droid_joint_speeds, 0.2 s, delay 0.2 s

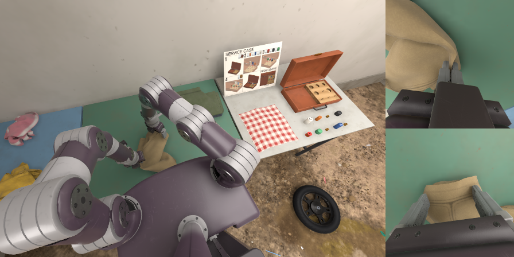R joints -26 78 -6 87 -1 21 -101, 465 7 52, 0 0 -100, -80 -61 0, 88. L joints -7 10 95 69 -6 -3 -168, 331 156 58, 16 -3 -99, 0 100 -3, 7. Torso joints 820. Base. Camera 2 -25 896, 42 -19 -89, -40 -92 0

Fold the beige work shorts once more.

[0.00, 0.06, 0.01, -0.06, 0.00, -0.01, 0.00, 0.06, 0.00, 0.00, 0.00, 0.00, 0.00, 0.00, 0.00, 0.94, 0.000, 0.000, 0.000, 0.00]
